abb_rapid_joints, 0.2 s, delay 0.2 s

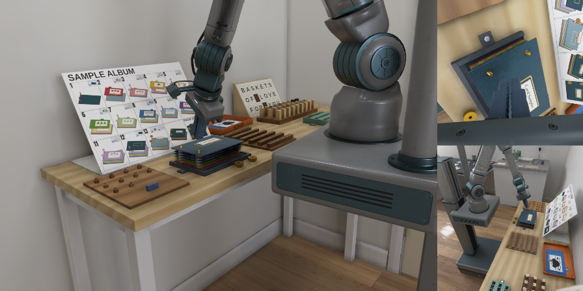R joints -50 24 -21 138 -79 15 37, 439 130 102, 43 -18 -89, 84 -29 46, 4. Torso joints 509. Base. Camera -169 797 338, 60 -74 -29, -78 -62 -4
MoveAbsJ [-49.8,23.6,-20.8,138.4,-78.6,14.5,37.3], vmax, fine, tool0;
g_MoveTo 3.7;
Set_torso [509.4];
Set_base [0.0,0.0,0.0];

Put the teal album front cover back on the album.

MoveAbsJ [-15.8,23.8,7.7,131.1,-41.4,18.5,-16.5], vmax, fine, tool0;
g_MoveTo 6.9;
